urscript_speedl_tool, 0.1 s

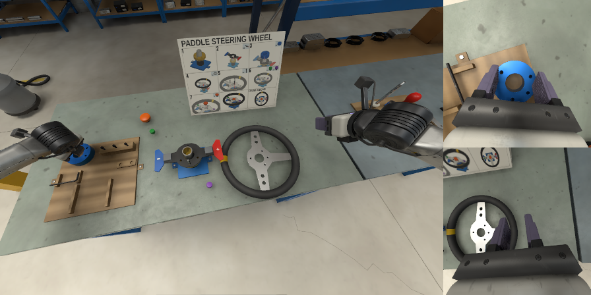R 329 382 285, -14 76 63, 98 0 21, 29. L -583 509 251, -59 79 17, 28 0 96, 64. Base. Head 0 63. Camera 563, 0 89 45, 100 0 0

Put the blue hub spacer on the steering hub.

speedl(in_tool([0.000, 0.000, 0.000, 0.00, 0.00, 0.00]), a=5) # right
rq_move(176) # right
speedl(in_tool([-0.002, 0.000, 0.005, 0.01, 0.00, -0.03]), a=5) # left
rq_move(1) # left
set_base([0.000, 0.000, 0.00])
set_head([0.00, 0.00])
